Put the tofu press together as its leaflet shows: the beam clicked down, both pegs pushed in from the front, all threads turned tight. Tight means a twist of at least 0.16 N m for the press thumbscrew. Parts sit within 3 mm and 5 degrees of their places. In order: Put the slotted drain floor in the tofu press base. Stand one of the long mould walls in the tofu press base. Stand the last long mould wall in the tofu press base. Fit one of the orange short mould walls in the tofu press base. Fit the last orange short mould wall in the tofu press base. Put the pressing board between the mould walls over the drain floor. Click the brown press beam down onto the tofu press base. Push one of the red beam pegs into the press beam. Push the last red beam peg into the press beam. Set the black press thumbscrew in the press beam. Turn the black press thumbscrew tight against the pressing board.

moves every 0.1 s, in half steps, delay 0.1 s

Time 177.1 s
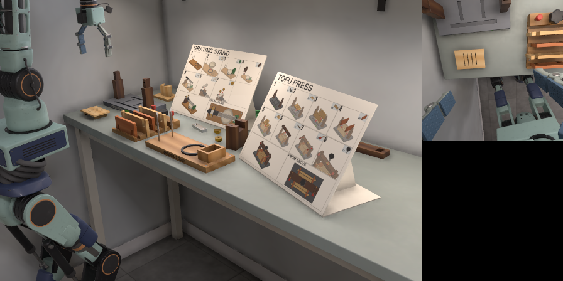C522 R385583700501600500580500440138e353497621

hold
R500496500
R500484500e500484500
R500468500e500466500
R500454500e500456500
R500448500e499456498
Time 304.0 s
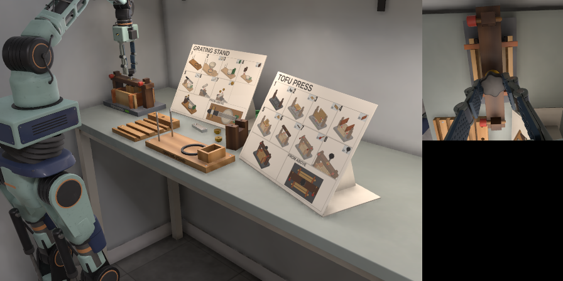C522 R409606743501600500565499576039e396516659

R505502502500612500500
R505502502498612501500
R504502500498612501500
R504502500500612500500
R504502500498612501500
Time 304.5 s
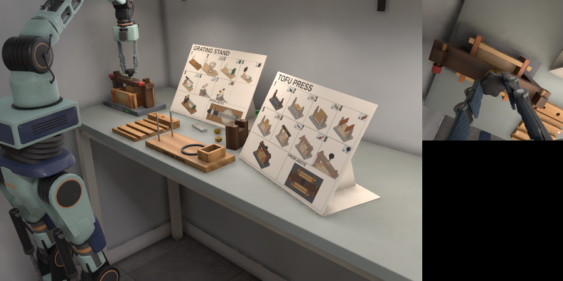C522 R409607743501600501598499481039e391515661

R504502500498612501500
R504502500500614500500
R504502498500612500500
R504502498500612500500
R504502498500612500500
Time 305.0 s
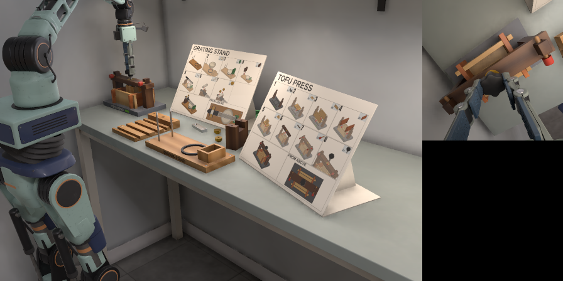C522 R409607743501600500532500405039e385515662

R504502498500610500500
R504502498500612500500
R504502498500604500500
R504502498500566500500
R504502498500526500500
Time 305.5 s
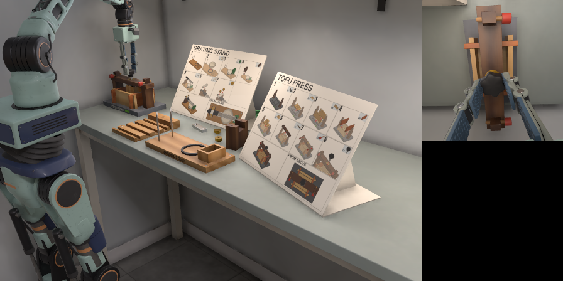C522 R409607743501600500437500423039e380515664

hold
hold
R500500500
hold
hold
hold
R502500499500500500513
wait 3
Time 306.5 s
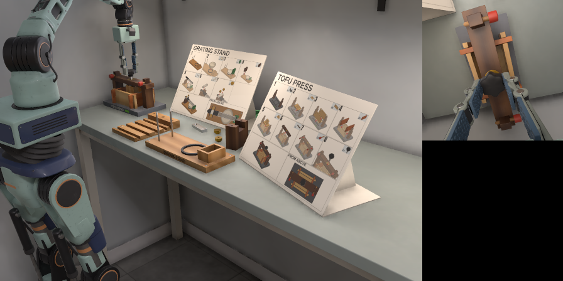C522 R409607743501600500428501431039e379515664

hold
R498500501
R498500501500496500500
R499502503500462500500
R501502502500418500500
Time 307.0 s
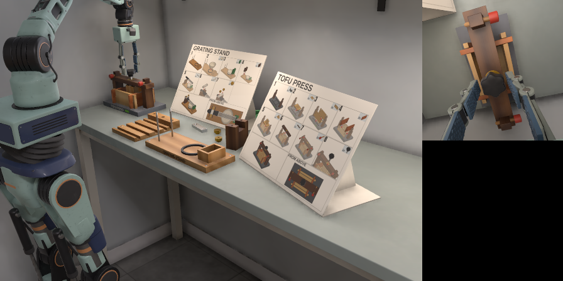C522 R409607743501600500429501430052e379515664

R501502502500394500500
R501500502500388500500
R499500503500390500500
R499498503500390500500
R498498501500388500500
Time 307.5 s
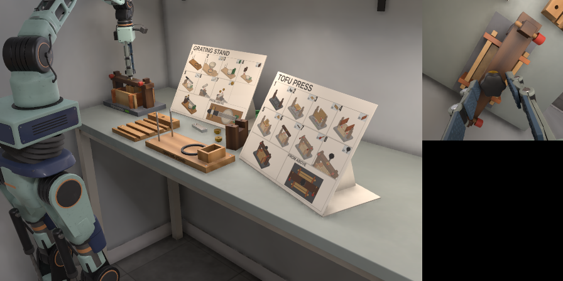C522 R409607743501600500512500401052e384515663

R498500501501386502500
R500500500498390501500
R500500500498392501500
R497500499500390500500
R499502498500390500500
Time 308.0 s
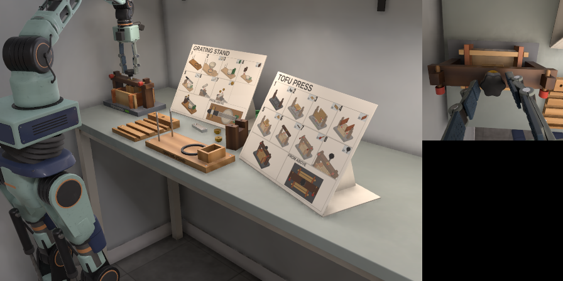C522 R409607744501600500592499462052e389515661

R497500499500386500500
R498500501500390500500
R499500498501388502500
R499500498501388502500
R501500497500390500500
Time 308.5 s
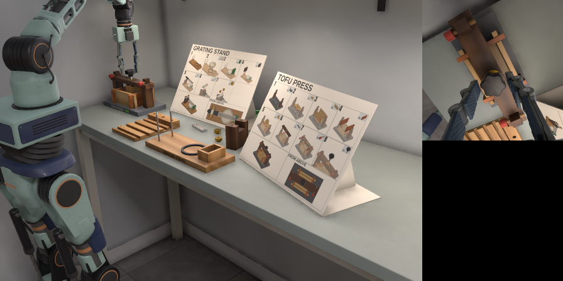C522 R408607743501600500579499561052e395516660

R499500498500390500500
R499500498500390500500
R501500497500392500500
R502500499500428500500
R500500500500472500500
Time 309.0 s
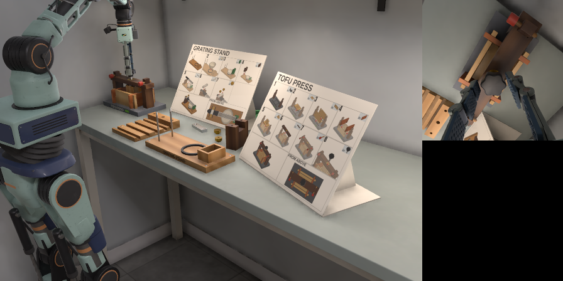C522 R409607743501600500488500599052e400517658

hold
R498500501500500500477
hold
hold
hold
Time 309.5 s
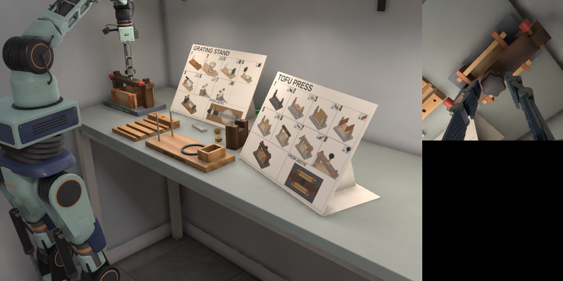C522 R409607743501600500475500597044e401517658

hold
hold
R501500497500504500500
R501500497500538500500
R499500498500582500500
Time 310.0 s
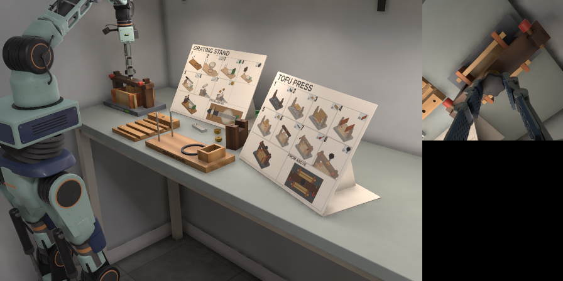C522 R409607743501600500476500597039e401517658

R500500500500606500500
R500500500500612500500
R500500500500612500500
R500502500500612500500
R500502500500612500500
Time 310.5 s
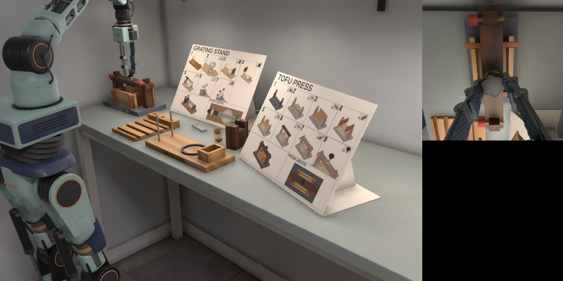C522 R409607743501600500562499578039e396516659

R500502500500612500500
R500502500500612500500
R500502500498614501500
R501502502498612501500
R500502500500612500500
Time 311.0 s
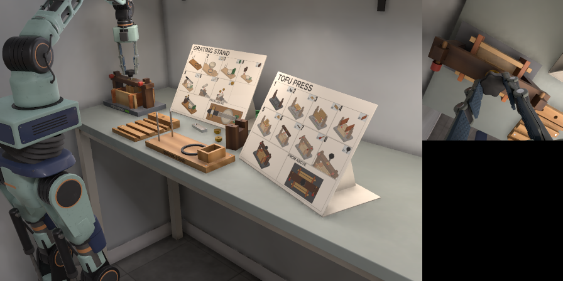C522 R409607743501600500599499485039e390515661

R502502499500612500500
R502502499500610500500
R502502499500610500500
R502502499500614500500
R502502499500614500500
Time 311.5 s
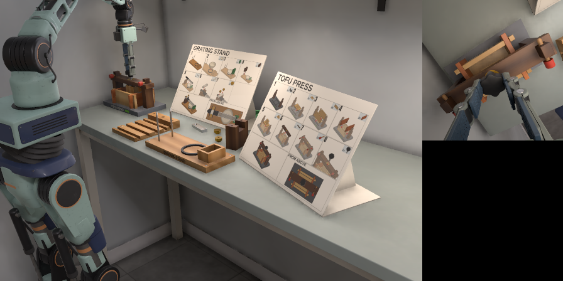C522 R409607743501600500537500407039e385515662

R502502499500612500500
R502502499500612500500
R502502499500608500500
R502502499500574500500
R502502499500532500500
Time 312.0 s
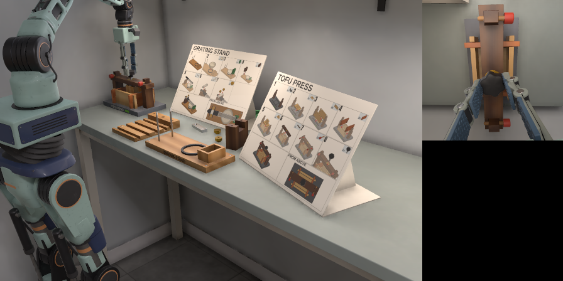C522 R409608743501600500439500421039e379516664

hold
hold
R503502501500498500513
hold
hold
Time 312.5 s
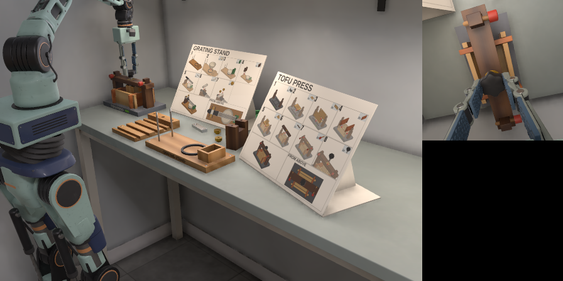C522 R409608743501600500428500430039e378516664

R498500501500500500500
R498498501500498500500
R500498500500462500500
R500500500500418500500
R499500503500394500500
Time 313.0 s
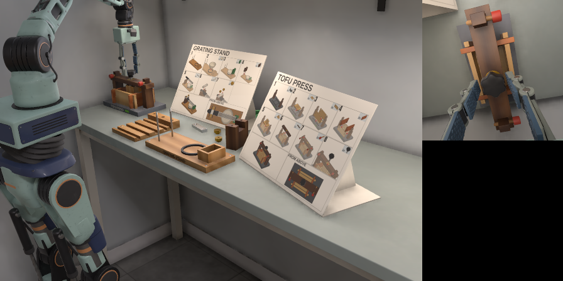C522 R409608743501600500436500423052e379516664

R499500503500390500500
R499500503500388500500
R500500500500390500500
R498500501499390503500
R500500500498388501500
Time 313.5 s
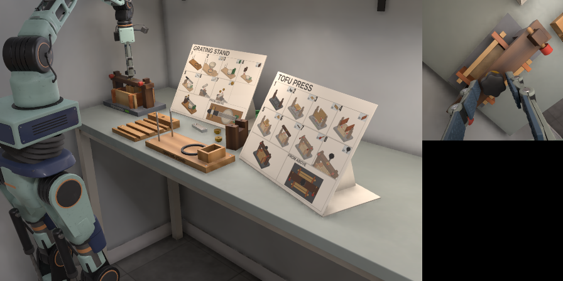C522 R409608743501600500533500405052e384515663

R500500500500388500500
R497500499500388500500
R497500499500390500500
R498500501501388502500
R500500500501388502500
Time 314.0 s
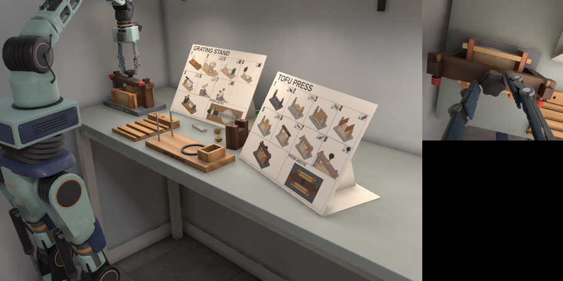C522 R409608743501600500598499480052e390515661

R499500498500388500500
R497500499500388500500
R499500498500388500500
R501500497500388500500
R499500498500388500500
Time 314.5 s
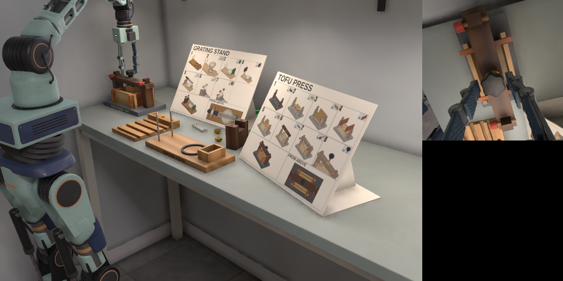C522 R409608743501600500565499576052e396516659

R499500498500390500500
R502500499500394500500
R502500499500428500500
R500500500500470500500
hold
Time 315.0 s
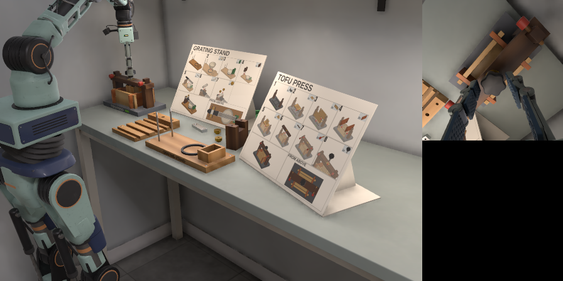C522 R409608743501600500478500598052e400517658

R500500500500500500477
hold
hold
hold
hold
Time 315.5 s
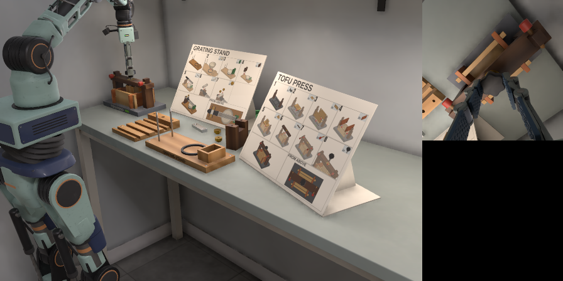C522 R409608743501600500475500597039e400517658

hold
R501500497500504500500
R499500498500538500500
R499502498500582500500
R499502498500606500500
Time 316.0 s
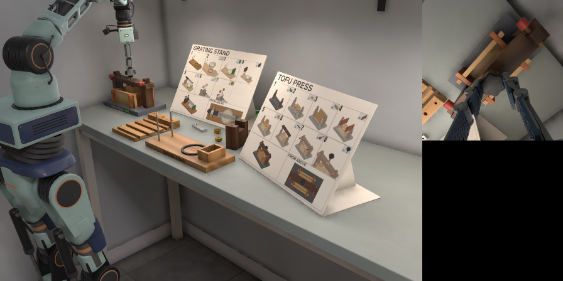C522 R409608743501600500486500599039e400517658

R500502500500612500500
R500502500500614500500
R500502500500614500500
R500502500500612500500
R500502500500612500500
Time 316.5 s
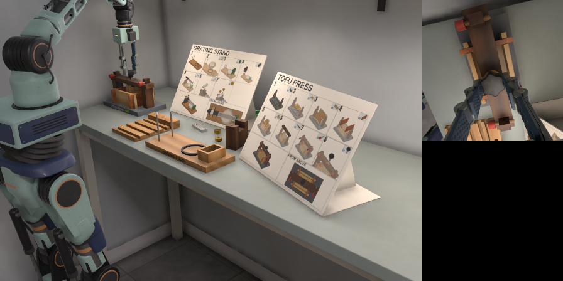C522 R409608743501600500577499563039e394516660

R500502500500612500500e487500506
R501502502500612500500
R501502502500612500500
R501502502500610500500
R503502501500610500500
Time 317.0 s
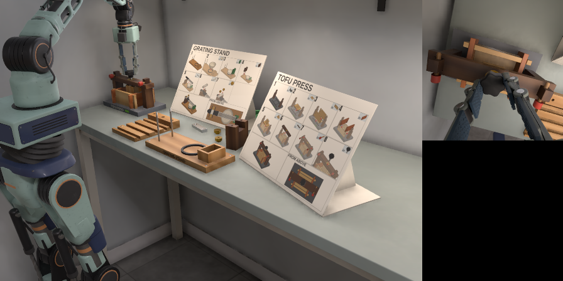C522 R409608743501600500593499464039e390515661

R503502501500610500500
R503502501500614500500
R503502501500612500500
R502502499500612500500
R502502499500610500500
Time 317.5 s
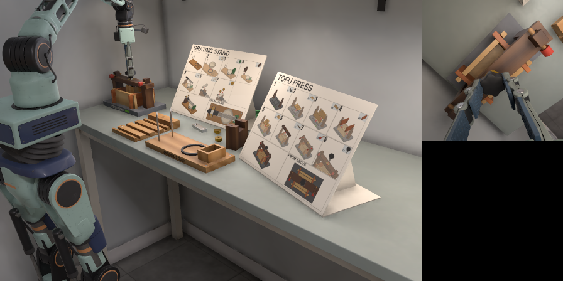C522 R409608743501600500516500401039e384515663

R502502499500612500500
R502504499500610500500
R502502499500574500500
R502502499500530500500
R502502499500506500500
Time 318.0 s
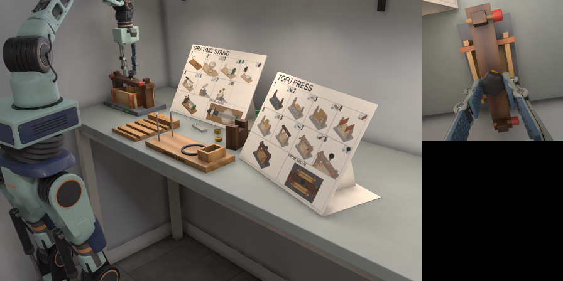C522 R409608743501600500430501429039e379516664

hold
R502502499500500500513
hold
hold
hold
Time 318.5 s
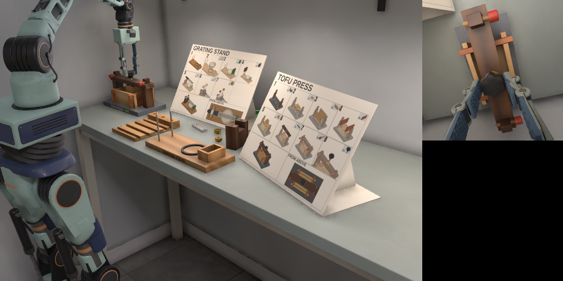C522 R409608743501600500428501431049e379516664

R500500500500496500500
R501500502500462500500
R501500502500418500500
R499500503500394500500
R499498503500390500500
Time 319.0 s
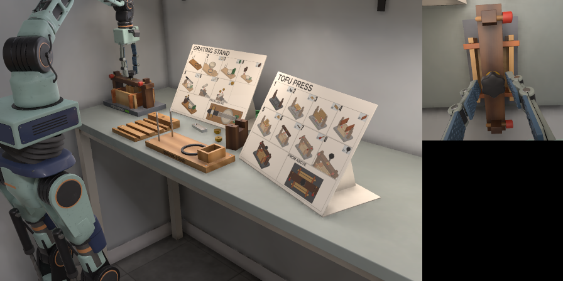C522 R409609743501600500452500412052e381516664

R499498503500388500500
R500500500500388500500
R500500500500388500500
R498500501500388500500
R498500501500390500500
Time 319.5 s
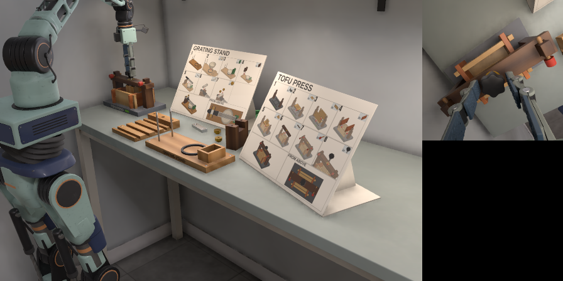C522 R409608743501600500552500415052e386515662

R497500499498388501500
R497500499498388501500
R500500500500388500500
R500500500501390502500
R499500498500388500500
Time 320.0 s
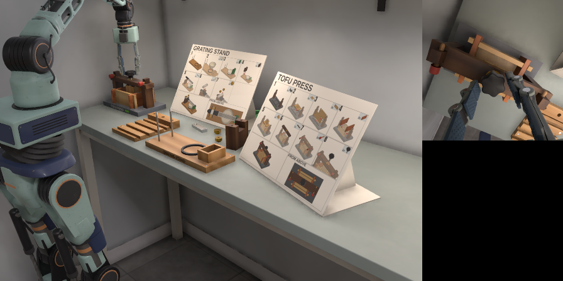C522 R409608743501600500600499501052e392516661

R499500498500388500500
R497500499500386500500
R501500497500388500500
R499500498500388500500
R499500498500388500500
